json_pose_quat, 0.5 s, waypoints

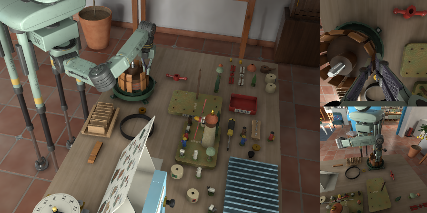R 502 299 150, -2 0 -100, 87 49 -2, 8. Base. Camera 1572 -804 1251, -49 56 -66, 74 67 2
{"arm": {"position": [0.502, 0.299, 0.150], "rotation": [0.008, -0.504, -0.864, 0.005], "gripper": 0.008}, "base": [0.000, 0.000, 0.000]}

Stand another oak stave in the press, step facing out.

{"arm": {"position": [0.501, 0.299, 0.145], "gripper": 0.023}, "base": [-0.001, 0.000, 0.000]}
